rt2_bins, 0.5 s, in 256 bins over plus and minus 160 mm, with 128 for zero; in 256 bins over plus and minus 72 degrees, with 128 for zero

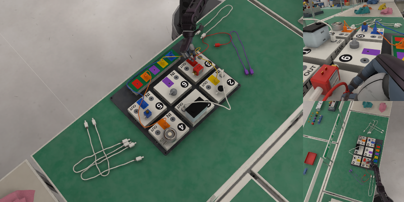R 215 -782 73, 64 -23 -73, -34 -94 -1, 0, tips 15 30 105, 15 46 106, 5 37 61, -8 34 54, -18 33 49. Base. Camera 525 -1667 1486, -25 37 -90, 88 47 -5

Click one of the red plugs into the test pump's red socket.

0 126 126 137 128 128 128 200 128 115 128 126 142 128 128 128 130 128 128 129 127 128 129 128 128 128
